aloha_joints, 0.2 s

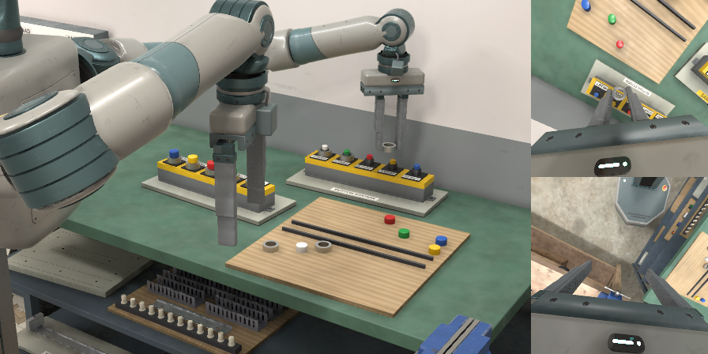R joints 113 39 -87 116 -66 98 -102, 495 -166 311, 0 0 -100, 0 100 0, 128. L joints 70 65 -53 75 77 -106 117, 602 614 144, 0 -1 -100, -93 -36 1, 32. Torso joints 709. Base. Camera 807 -1221 820, -24 89 -38, 97 25 0
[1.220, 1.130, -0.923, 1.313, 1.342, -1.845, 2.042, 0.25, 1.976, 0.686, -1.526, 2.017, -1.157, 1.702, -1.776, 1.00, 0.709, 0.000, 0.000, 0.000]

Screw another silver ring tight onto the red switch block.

[1.198, 1.164, -0.902, 1.323, 1.338, -1.840, 2.233, 0.00, 1.976, 0.687, -1.526, 2.017, -1.157, 1.702, -1.776, 1.00, 0.709, 0.000, 0.000, 0.000]
